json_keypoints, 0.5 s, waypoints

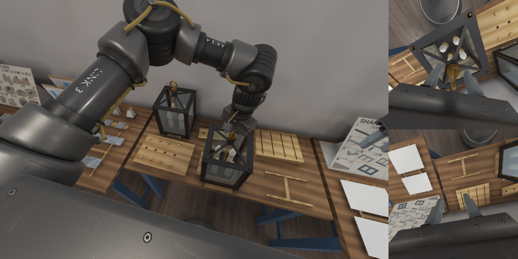R 491 -469 383, 0 0 -100, -1 100 0, 48. L 478 -45 310, 0 0 -100, 63 78 0, 53. Base. Head 14 52. Camera 123 18 768, 60 15 -79, 25 -97 0
{"right": {"points": [490.5, -469.0, 502.6, 490.9, -503.0, 382.6, 490.2, -435.5, 382.5]}, "left": {"points": [477.3, -45.3, 430.5, 500.4, -17.1, 310.5, 454.8, -73.8, 310.4]}, "base": [0.0, 0.0, 0.000], "head": [0.249, 0.907]}

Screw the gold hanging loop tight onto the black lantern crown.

{"right": {"points": [490.7, -468.6, 502.5, 490.9, -502.8, 382.7, 490.2, -435.2, 382.4]}, "left": {"points": [477.3, -45.6, 430.0, 487.0, -29.9, 310.0, 468.2, -61.5, 310.0]}}
